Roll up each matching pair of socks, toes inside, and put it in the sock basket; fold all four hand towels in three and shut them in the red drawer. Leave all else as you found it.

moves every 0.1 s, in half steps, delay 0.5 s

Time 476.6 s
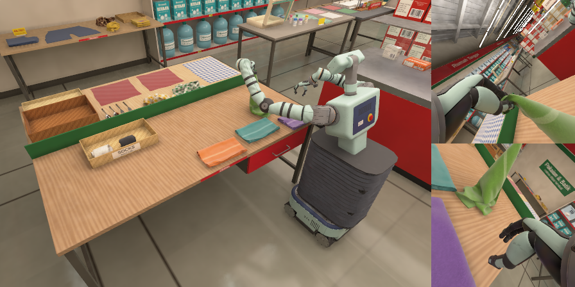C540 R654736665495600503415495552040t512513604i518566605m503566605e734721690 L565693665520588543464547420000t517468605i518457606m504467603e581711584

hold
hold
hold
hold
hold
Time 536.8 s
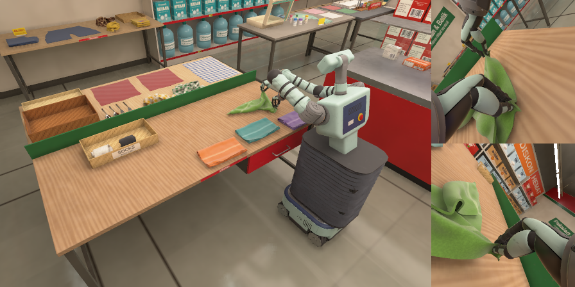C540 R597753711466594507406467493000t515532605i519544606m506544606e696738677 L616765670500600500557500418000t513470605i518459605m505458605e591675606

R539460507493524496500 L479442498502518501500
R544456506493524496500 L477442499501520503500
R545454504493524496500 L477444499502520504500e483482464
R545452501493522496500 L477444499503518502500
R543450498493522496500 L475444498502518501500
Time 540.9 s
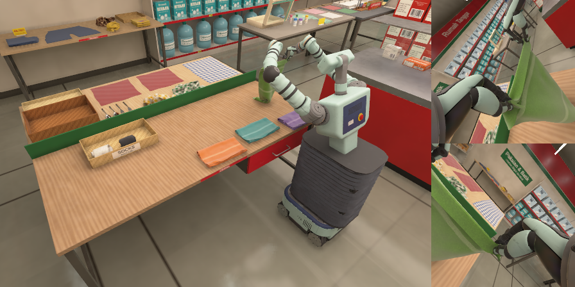C540 R631684704485597519440476576001t513531605i519544606m507545606e707696690 L592682673486597520491518402000t514469605i518459605m505458605e578655571

R501436498508502506500 L502436501508498506500
R501436498508500506500 L499436502508500506500
R501438498508502506500 L499436502508500506500
R501438498508502506500 L502438501508498506500
R502440497507500504500 L502442501508498506500
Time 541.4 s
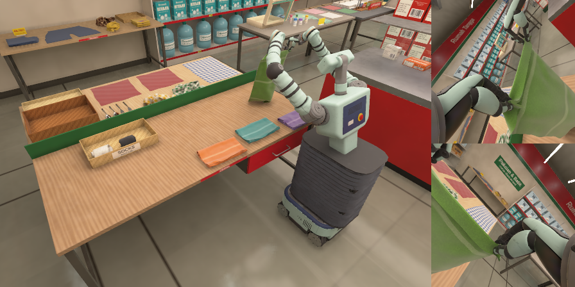C540 R631667705481595526443468575001t513531605i519544606m507546606e704687688 L591665674482595526490524403000t514469605i518459605m505458605e582651572

R502446497507500504500 L500448500506500506500e522488515
R501460498507502504500 L500458500504500505500
R502472497 L501470498505500503500
R501484498 L501484498
R501492498502500501500
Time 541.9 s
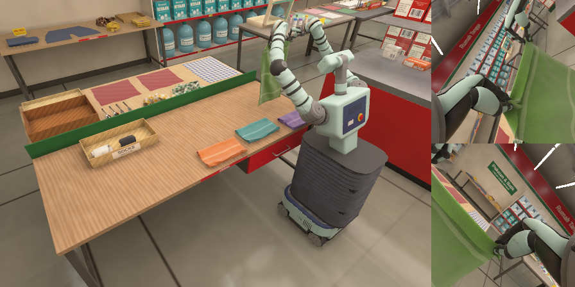C540 R630650705477592532446460574001t513532605i519544606m507546606e700677683 L591648676477592532489530405000t514469605i518459605m505458605e587647574

hold
hold
hold
hold
hold
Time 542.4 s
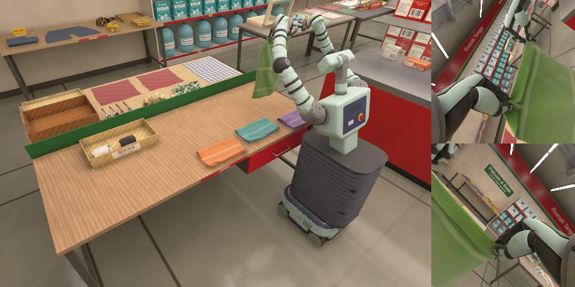C540 R630643705475590535447457573001t513532605i519544606m507546607e698671680 L590640676475590535488533406000t514469605i518459605m505458605e590645576

hold
hold
hold
hold
hold
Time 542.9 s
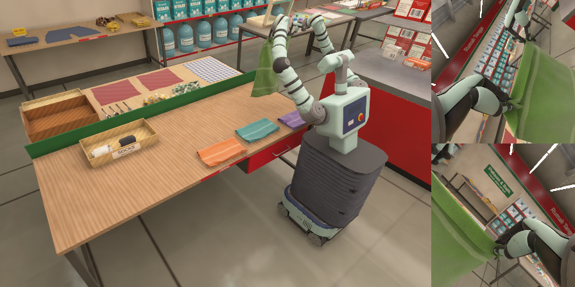C540 R630643705475590535447457573001t513532605i519544606m507546607e699671680 L590640676475590535488533406000t514469605i518459605m505458605e590645576

hold
hold
hold
hold
hold
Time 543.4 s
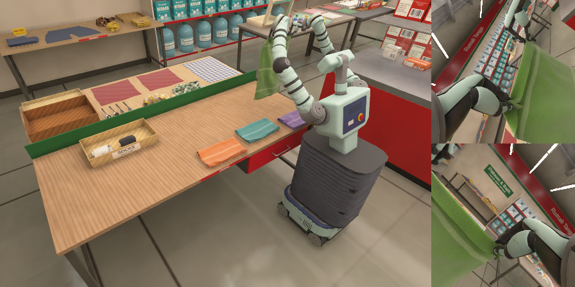C540 R630643705475590535447457573001t513532605i519544606m507546607e699671680 L590640676475590535488533406000t514469605i518459605m505458605e590645576

hold
hold
hold
hold
hold
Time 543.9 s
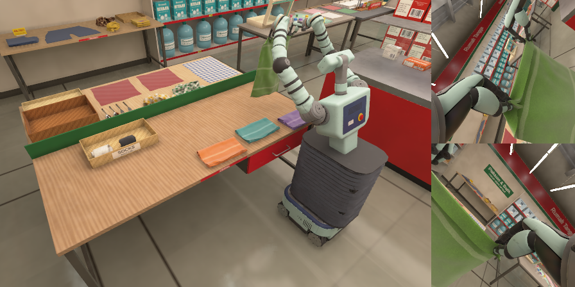C540 R630643705475590535447457573001t513532605i519544606m507546607e699671680 L590640676475590535488533406000t514469605i518459605m505458605e590645576

hold
hold
hold
hold
hold
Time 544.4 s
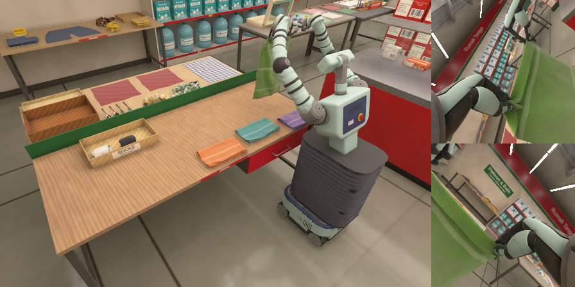C540 R630643705475590535447457573001t513532605i519544606m507546607e699671680 L590640676475590535488533406000t514469605i518459605m505458605e590645576

hold
hold
hold
hold
hold
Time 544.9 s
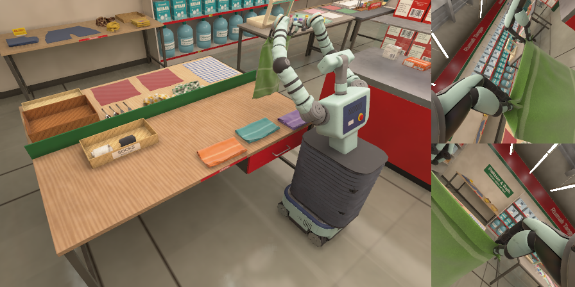C540 R630643705475590535447457573001t513532605i519544606m507546607e699671680 L590640676475590535488533406000t514469605i518459605m505458605e590645576

hold
hold
hold
hold
hold
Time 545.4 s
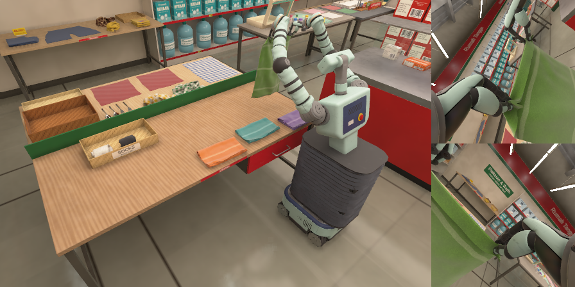C540 R630643705475590535447457573001t513532605i519544606m507546607e699671680 L590640676475590535488533406000t514469605i518459605m505458605e590645576

hold
hold
hold
hold
R498498503503500502500 L498498503502500501500
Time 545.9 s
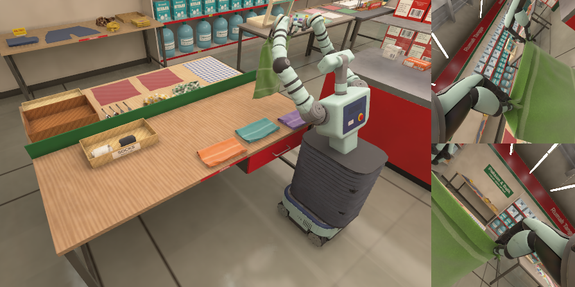C540 R630643705475590535447457573001t513532605i519544606m507546607e699671680 L590640676475590535488533406000t514469605i518459605m505458605e590645576

R495498511505500503500 L492500512505500503500
R490498518507500504500 L488502518508500506500
R486498524510500507500 L483502525510498507500
R483500529512500508500 L481502528510498510500
R480502533512500511500 L479504531512500511500
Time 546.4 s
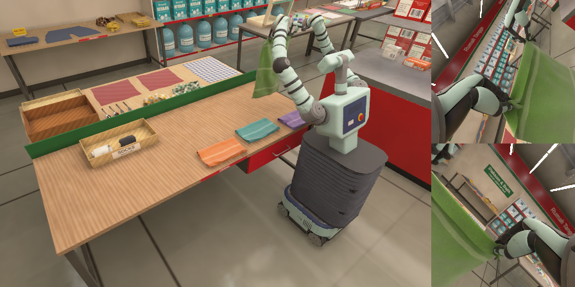C540 R630643705475590536447456573001t513532605i519544606m507546607e699671680 L590640676475590535488533407000t514469605i518459605m505458605e590645576

R480502533512500511500 L480504533513500509500
R480502533513500509500 L480504533513500509500
R480502533515500510500 L479506531513500509500
R478502533515500510500 L477506530513500509500e498516521
R476504535515500510500 L476506532515500510500e500516522
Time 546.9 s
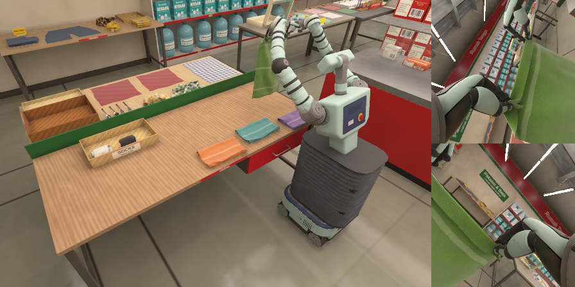C540 R625643712470585542450448569001t513532605i519544606m507546607e698674681 L585641683469585542486540409000t514468605i518459605m505458605e590647579

R476504535515498510500 L476506535515500510500
R476506539514498512500 L474508538515500510500
R474506543514500512500 L470506540515500510500
R470508540515500510500 L470508540515500510500
R471508539517500511500 L473508537515500510500
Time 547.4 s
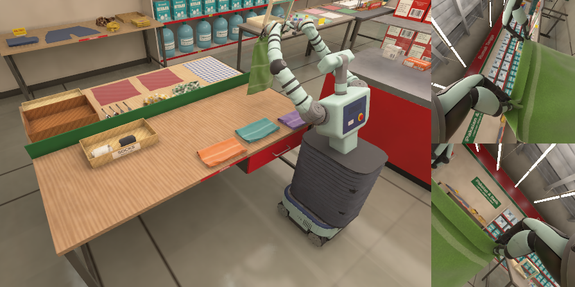C540 R618644722463577552455436562001t513532605i519544606m507546607e697678682 L579643693462577552482549415000t513468605i518458605m505458605e589651584

R478510533517500511500m497485492 L476510532515500513500
R482512526515500510500 L480510525515498510500
R489516517510500510500 L488512514512498508500
R497518505507500507500 L495518504508500506500
R503528495500500500500 L504528493500500500500
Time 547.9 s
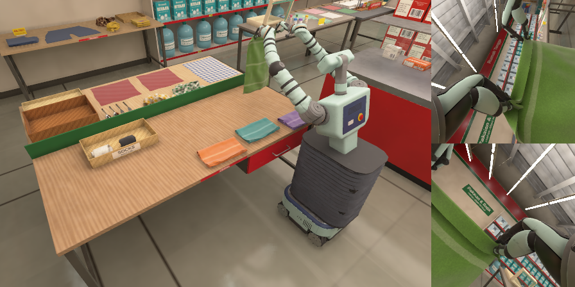C540 R610646734456566561461425553001t513532605i519544606m507546607e695681683 L570646705456566561477558422000t513468604i519458605m505458605e589657592

R509536487493500496500 L510538485493500496500e488498485
R514538483488500492500 L515538478490500493500
R516532480487498491500 L517534475487500491500
R517524478487500491500 L518526474485500490500
R520518475486500488500 L519520472485500490500
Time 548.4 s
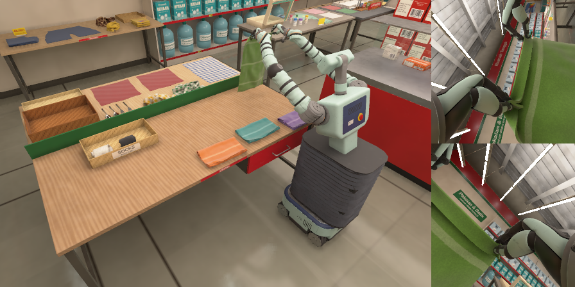C540 R606651739452556567467417546001t513532605i519544606m506547607e695687684 L566650711452557567473563427000t513468604i518458605m505458605e589662596

R521516469486500488500 L522516467483500489500
R524512465485500490500 L525514464483500489500
R526510465483500489500e508498503 L526512462483500489500
R527512463483500489500e508496503 L527512460483500489500
R527512463485500490500 L530512460483500489500
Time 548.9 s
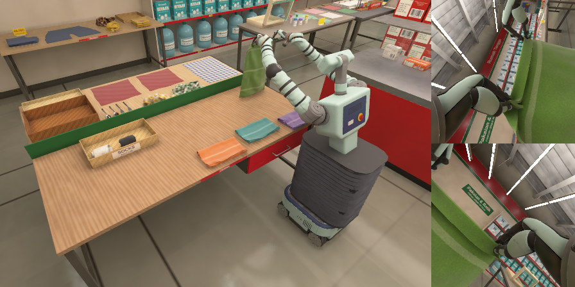C540 R610661735457567560461426554001t513532605i519544606m506547607e698692686 L569660706456567560478557421000t513468604i518458605m505458605e585660590

R527510463485500490500 L530510460485500490500
R527512463483500489500 L527512460485500490500
R525512464485500487500 L526514462483500489500
R524514465486500488500 L525516466483500489500
R524516468485500490500 L522516467485500490500e500494490
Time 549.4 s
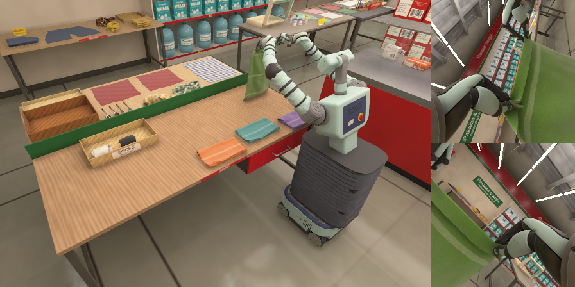C540 R616666725464579550454438564001t513532605i519544606m506546607e700693687 L576665697464579550483547413000t513468604i518458605m505458605e583657583

R523518470485500490500 L522518467485500490500e500494490
R523518470487500491500 L522518467487500491500e498498492
R523520470487500491500 L521520469487500491500
R520522470487500491500 L522522471487500491500
R520522470487500491500 L522522471487500491500
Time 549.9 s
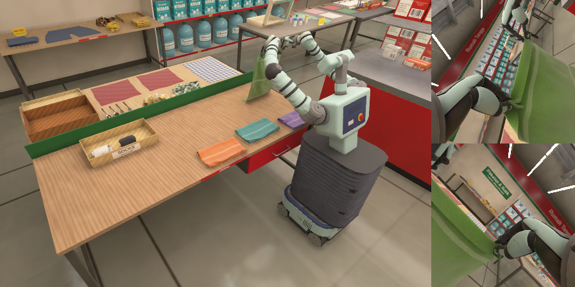C540 R623671716472588539448452571001t513532605i519544606m506546607e702694688 L583670687472588538487536408000t513468604i518458605m505458605e582655578

R522522471488500489500 L521522469487500491500
R522522471488500489500 L521522469487500491500
R520524470485500490500 L520524470487500491500
R520524470485500490500 L519526472487500491500
R521524473487500491500 L518526474487500491500
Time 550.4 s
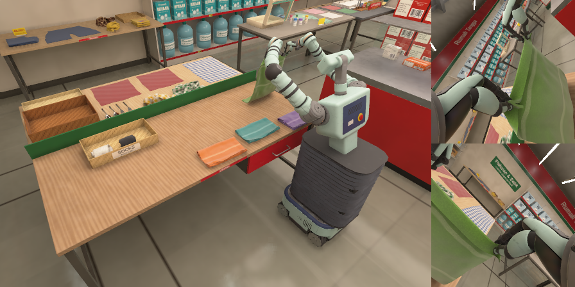C540 R629678708479594528445465576001t513531605i519544606m506546607e704695689 L589677679480594528490526404000t513468604i518458605m505458605e581653573

R521526473487500491500 L519526472487500491500
R521526473487500491500 L519526472487500491500
R518524476488500492500 L517526475488500492500
R515522478488500492500 L515522478490500493500e499502502
R512516482490500493500 L512516482492500494500e499500502
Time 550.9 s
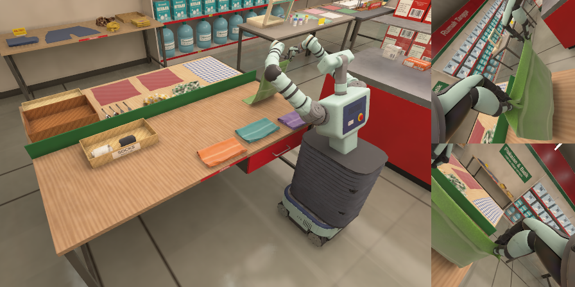C540 R635685700488598517442480579001t513531605i519543606m506546607e709693690 L595685671488598516492515402000t513468604i518458605m505458605e579653570

R509510487493500496500 L509512487493500496500e498502503
R506504492 L506506492
hold
hold
hold
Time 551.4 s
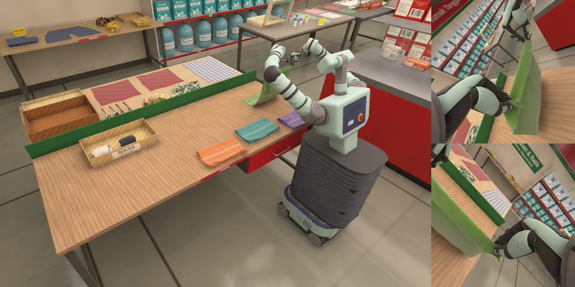C540 R639693693496600506442493581001t513531605i519543606m506545606e714691691 L599692665495600506493506400000t513468604i518458605m505458605e578654568

hold
hold
hold
hold
hold
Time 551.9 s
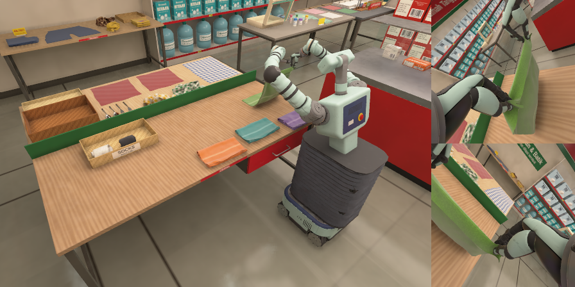C540 R640695692497600504442495581001t513531605i519543606m506545606e716691691 L600694664497600504493504400000t513468604i518458605m505458605e578654568

hold
hold
hold
hold
hold
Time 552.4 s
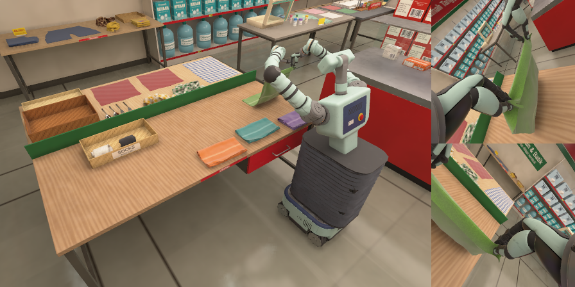C540 R640694692497600504442495581001t513531605i519543606m506545606e716691691 L600694664497600504493504400000t513468604i518458605m505458605e578654568

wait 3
R504502493498500499500 L504502493498500499500
R509508487497500498500 L509508487497500498500
R513516480495500497500 L511516481495498497500
R516522477493500496500 L514522476493498496500
R517526475492500494500 L516526472492498494500
R519530472490500493500e508512503 L516530472490498493500
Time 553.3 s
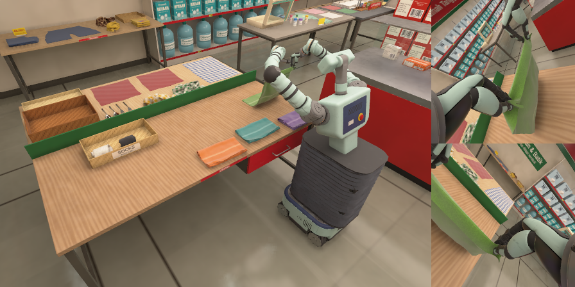C540 R640695692497600504442495581001t513531605i519543606m506545606e716691691 L600694663497600504493504400000t513468604i518458605m505458605e578654568

R519532472490500493500 L516532472490496493500
R518532474490500493500t505535481 L516534472490496493500
R517532475490500493500 L518532474490498493500
R517534475490500493500 L518534474490498493500
R517534475490500493500 L517536475492498494500
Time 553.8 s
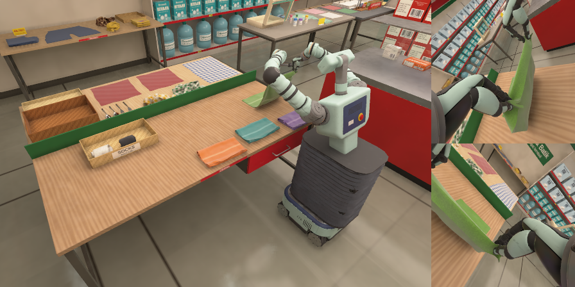C540 R644701686501600498442502581001t513531605i519543606m506545606e719691692 L604701658501600498494498400000t513468604i518459605m505458605e577654566

R516534477490500493500 L516536477492498494500e498506506
R515536478490500493500 L513536477490500493500e498506506
R515536478490498493500 L515536478490500493500
R515536478492498494500e503528502 L513538480492500494500
R513538480492500494500e503530502 L513538480492500494500
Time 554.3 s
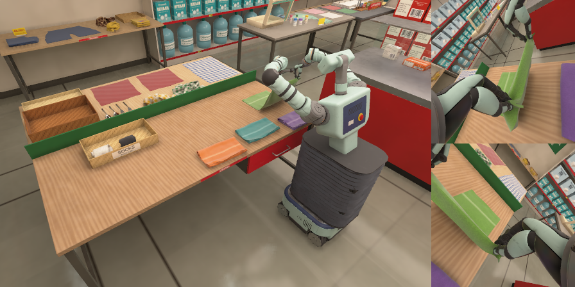C540 R649712679507599490442513581001t513531605i519543606m506545606e723693692 L609711651508599490497490401000t513468604i518459605m505458605e575656564

R512536482492500494500e502528501 L512536482492500494500
R512532486492500494500e502526501 L510534485492500494500
R510524490493500496500e500520500 L508524488493500496500
R506516492e502516501 L506516492
R503506495498500499500e496512499 L503506495
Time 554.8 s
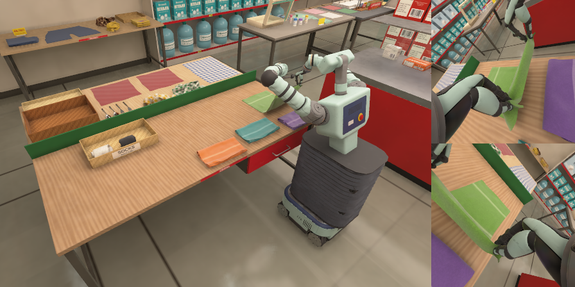C540 R653722674513597482443523579001t513531605i519543606m506545606e725697693 L613722645514597482496482402000t513468604i518459605m505458605e574658565

Re497506501
hold
hold
hold
hold
